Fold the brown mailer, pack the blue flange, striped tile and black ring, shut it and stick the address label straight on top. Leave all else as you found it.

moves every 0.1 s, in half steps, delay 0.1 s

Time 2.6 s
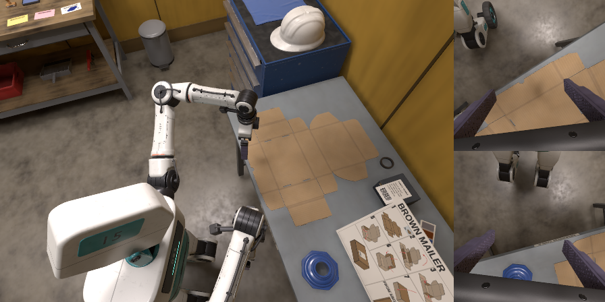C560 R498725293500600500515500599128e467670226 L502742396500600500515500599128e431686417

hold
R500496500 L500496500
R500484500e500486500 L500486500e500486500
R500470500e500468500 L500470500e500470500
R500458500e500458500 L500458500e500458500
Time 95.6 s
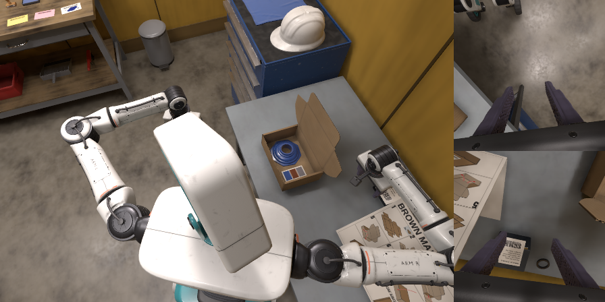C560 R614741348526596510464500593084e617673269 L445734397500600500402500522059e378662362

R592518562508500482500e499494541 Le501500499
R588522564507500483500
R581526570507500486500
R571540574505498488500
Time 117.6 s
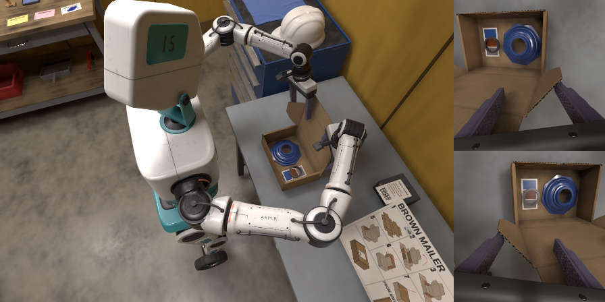C560 R576734374502598522491479597090e542669292 L560734427513598483456521587091e485667474

R486500515501528507500 L496500480495472507500
R488498516501528507488e502490511 L498498480497474505488
R490498516502526506500 L501498480496474504500
R493498514501522504500 L502498485496478504500
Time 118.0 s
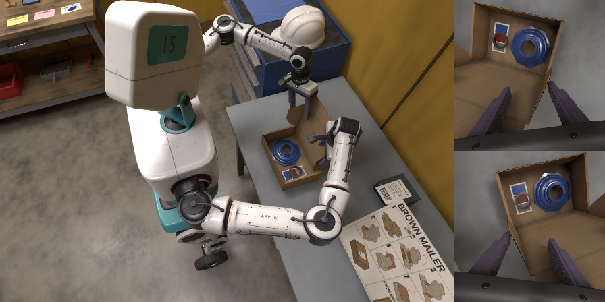C560 R573734376501598521513479597068e542669293 L559734424513598483438521575067e486664473

R495498510 L501500492497488503500
R498498504501502501514 L502500496499498501515
R503500495501488499500 L498500504500512497500
R507500486500474494527 L498500513503526495528
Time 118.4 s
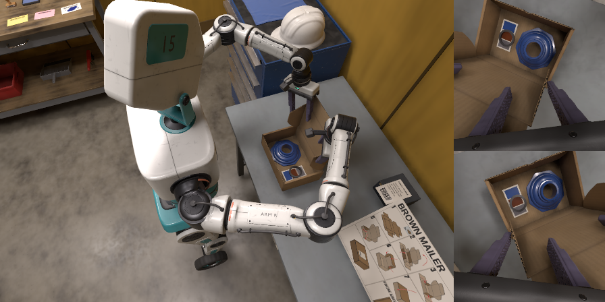C560 R572734378502598522523479595068e542668294 L559734422513598483430521568067e487664472

R510500484499466493500 L499502520505534493500
R514498485501464492512 L503500521505536493523
R516494485501464492500 L506494522505536493500
R515480487499466493461 L507484517505534493504
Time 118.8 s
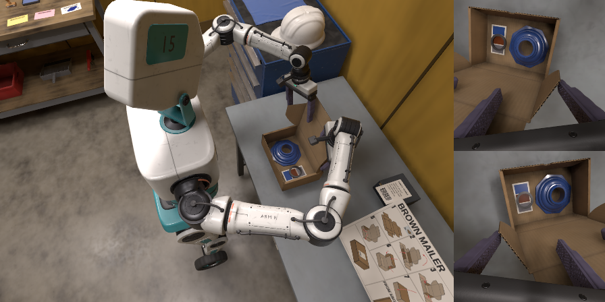C560 R574734375501598522499478598105e542669292 L559734425513598482448522583105e485665474

R506446489500474494500 L504468510504526496500
R499418490500484497500e493460493 L498454504501516499500
R496436477500504503500 L494448500501510499500
R498470467501524510500 L496448498503506497460
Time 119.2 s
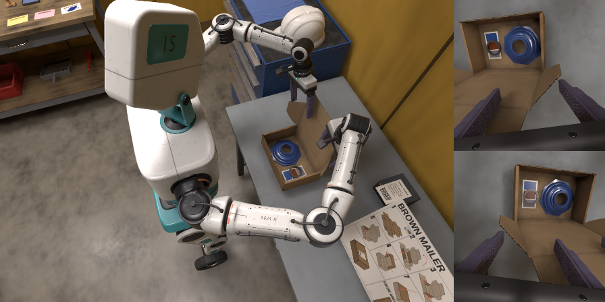C560 R576723373501597523479478595084e541665291 L560727428513598482466521592109e485664474

R499492463502534514500 L498450494506504498460e499470493
R499498463503534513500 L498450489506504498460e501466489
R498500464502534511500 L498452486507502496500e504468486
R496498466501534513500 L497452484509500495460e501466486
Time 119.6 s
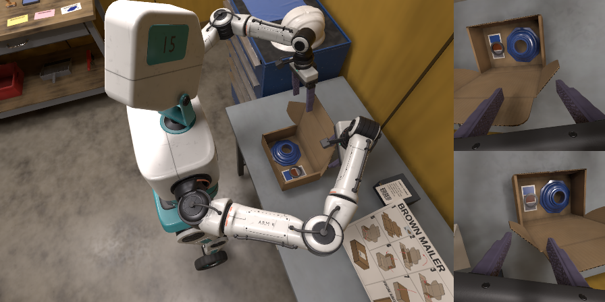C560 R575719365498597524501476597066e539664284 L559716426514598485471519594088e484658473

R499498466502534514500 L495452483510500496460e505470482
R502500466502534514500 L497454481510500496460e504470480
R509504474501534513500 L500454482509500495460
R517508483502532511500 L503456482510500496500
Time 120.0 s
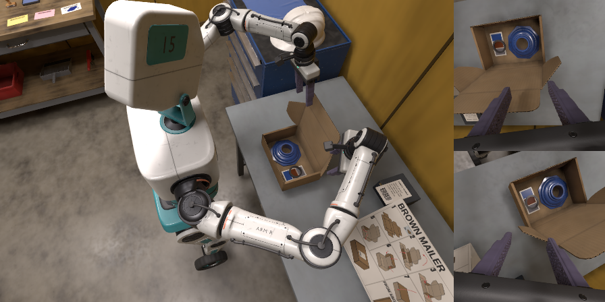C560 R575719358495596526529476593066e537664278 L559706423518598492471513595069e485651469

R525514492503532513500 L516464478510500496460
R530516495503534513500 L530476474512500495460
R533518498501534513500 L541488474512500495471
R533516498501534513500 L545496476509500495500
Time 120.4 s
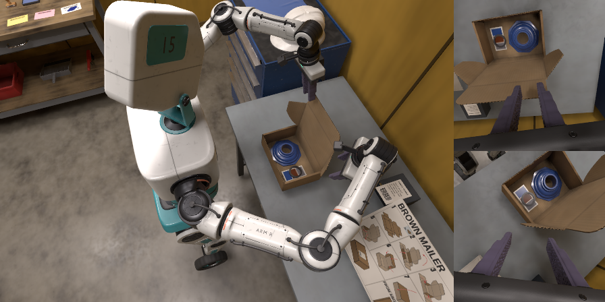C560 R580721355493595530553478582066e537666278 L562698418521598500472506596029e488645462

R531516499502534511500e505502512 L545498476509500495500
R531516499504532510500 L541498477509500495500
R520508498502520506500 L526498485
hold
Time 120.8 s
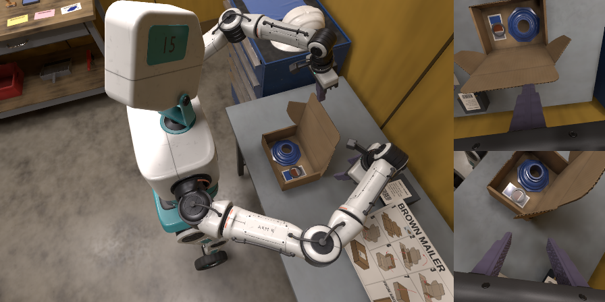C560 R587725355492594533574484565066e539667281 L571697413524597507472500596000e494645450

hold
hold
L496518498
L493536498
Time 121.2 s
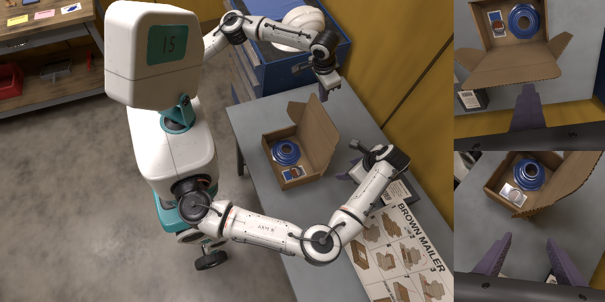C560 R588725355492594534576484563066e539668281 L572697412524597507472500596000e495645449

L494534500
L494520500
L489510496e494494508
L482506495
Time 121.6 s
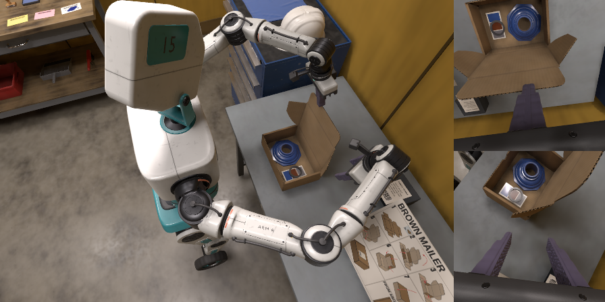C560 R588725355492594534576484563066e539668281 L571703412524597507472500596000e495647452

L475510493
L472512493
L471518491
L469524492
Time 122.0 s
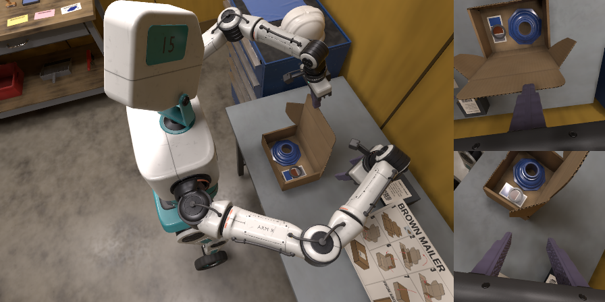C560 R588725355492594534576484563066e539668281 L567703411525596507472500596000e493646454

L465534491500502503500
L462548491
L464564489
L471574491
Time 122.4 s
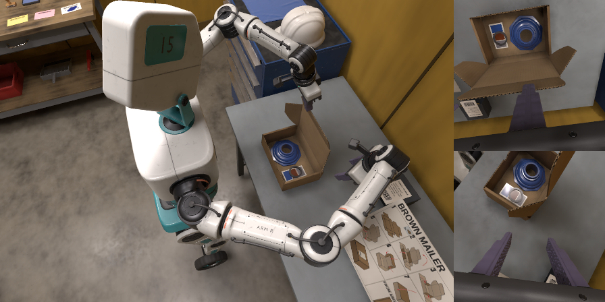C560 R587725355492594534576484563066e539668281 L559705408527596507472501596000e490646459

L479568494500500503500e501520513
L482564495e504518507
R500500500 L493562498
L506562500
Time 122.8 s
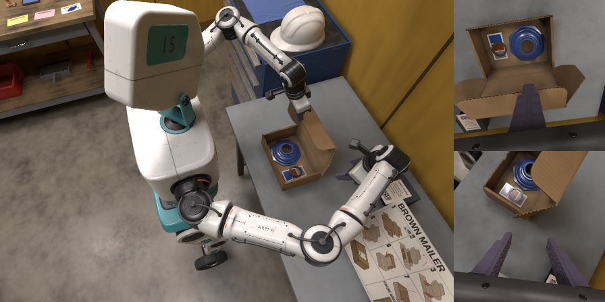C560 R588725355492594534576484563066e539667281 L554719407526596507472500596000e491650461

L515556505
L521548506
L525542507
L529534509
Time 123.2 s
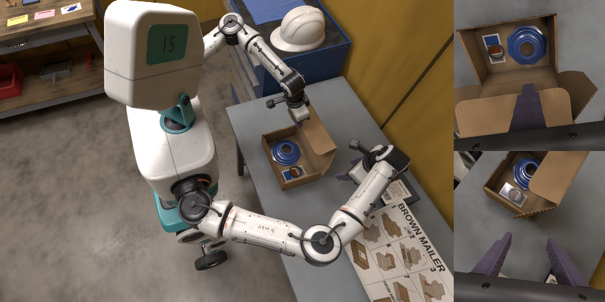C560 R588725355492594534576484563066e539668281 L556731407525597507472500596000e493656461

L521522506
L503508503500498500500
L459492505494486502500e483488523
L421480511487474506500e463482549
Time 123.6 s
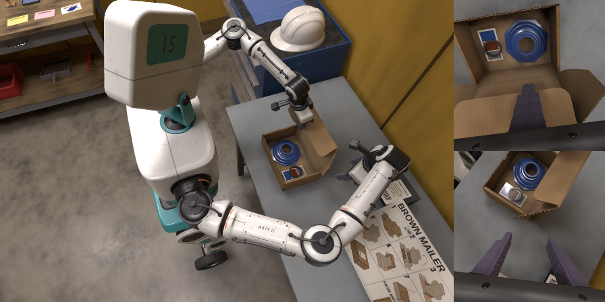C560 R588725355492594534576484563066e539667281 L560735409525597507472500596000e494659460

L419478526483470507500e451486562
L434478543484468509500e448492562
L453478555482468510500e445498559
L468478566482468510500
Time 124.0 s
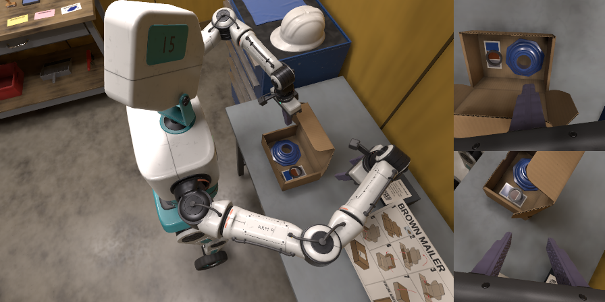C560 R588725355492594534576484563066e539668281 L546732412521598502455508589000e485656472

L477480571484468509500
L483482568484468509500
L500486561484468509500
L518490554484470509500
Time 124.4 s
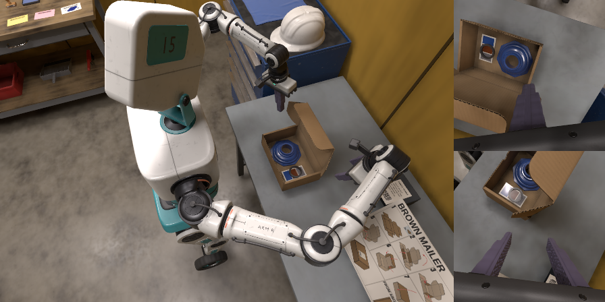C560 R588725355492594534576484563066e539668281 L539727426515599493434515574000e473658483

L530492549484470509500
L537494548484468509540
L540496545484468509540e507504496
L542496538485468508540
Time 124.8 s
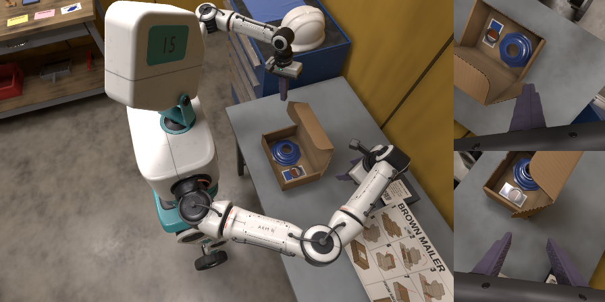C560 R588725355492594534576484563066e539668281 L544725439510598482416518551000e470661485

L546498531485468508540
L547502526484470506540
L548506524484470506540
L547504523487470506530
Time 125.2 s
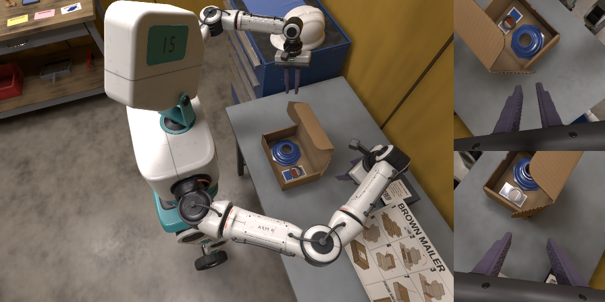C560 R588725355492594534576484563066e539668281 L554725447510596473406517528036e474663483

L529502512493480504500
L511500504
hold
hold
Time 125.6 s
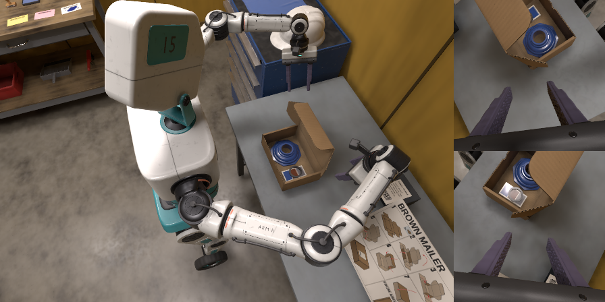C560 R588725355492594534576484563066e539668281 L560725450511594468402515513066e478664480

R496524511 L502526490
R493548522 L506548476
R488552535 L508552464
R482540540 L507540457e510508491
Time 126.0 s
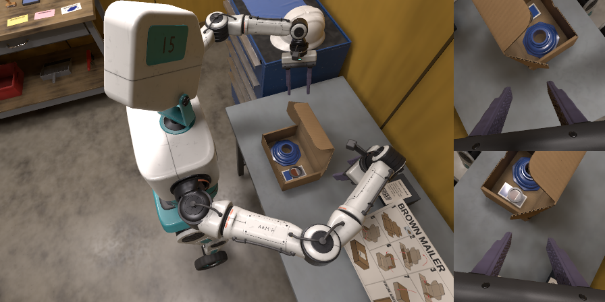C560 R587728356492594534576484563066e539670282 L560729448511594468402516513066e479667480

R474524534 L495522459499500499500
R469508522500500497500 L484508464500500497500
R465502518 L479502468500500497500
R463502519502500496500 L481502463502500496500
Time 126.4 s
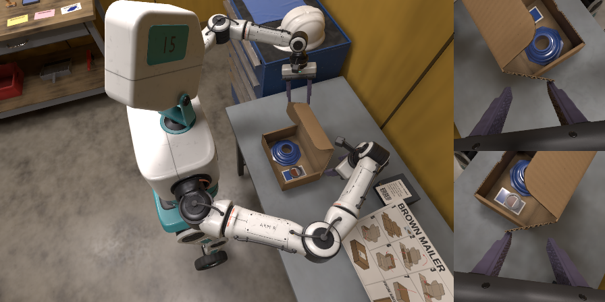C560 R582736364493594533576483563066e540672283 L560736439512594468402517513066e480668480

R462506523503500495500 L481504461500500494500
R463508527503500495500e498492494 L480506456500500494500
R464508529502500496500e500494500 L484508455500500494500
R467508529502500493500e500496500 L488510460502500493500
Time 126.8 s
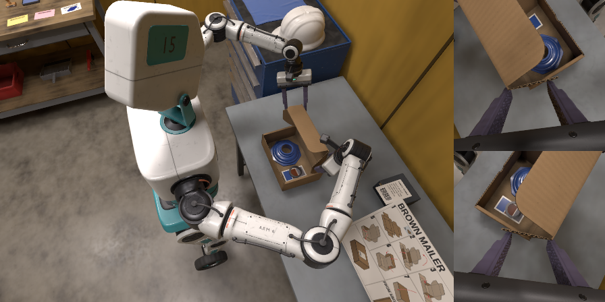C560 R574737369497594535575479563066e539671280 L556737430515594469403520513066e477667482

R468516518504500489500e494500484 L483516469504500489500
R466524504505500485500e490508474 L473524481504500483500
R466528495505500482500 L470526487503500482500
R469532492505498482500 L469530490504500480500
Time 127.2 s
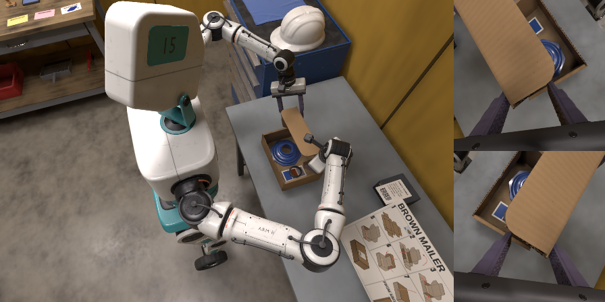C560 R568740373503593536573473562066e538671277 L553740424522593472405526514066e474667484

R472538490505498482500 L472536493505500482500
R476540491507500481500 L476540494506500479500
R481544490506500479500 L479542497506500479500
R485540492504500480500 L483538499504500480500e479514513
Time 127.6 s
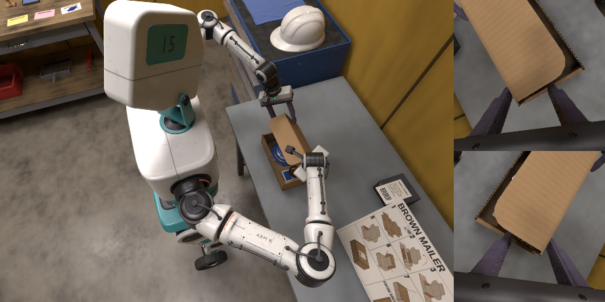C560 R561747371519589541567458561066e534675270 L546748422538589476411542515067e467669488

R492526494504500489500 L492526499504500489500e493508504
R497510497e497502497
hold
hold
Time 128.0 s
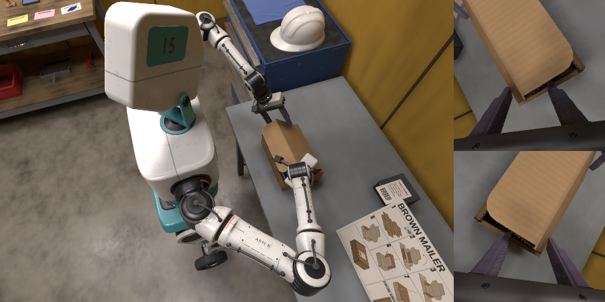C560 R559753369528585544563449559066e532678267 L543753422547586478415550517067e465672490

hold
R514488461494492500500 L501500501504514499500
R523474424487482498460 L501498504511526498500
R512468423486476496460 L501498504516530497500
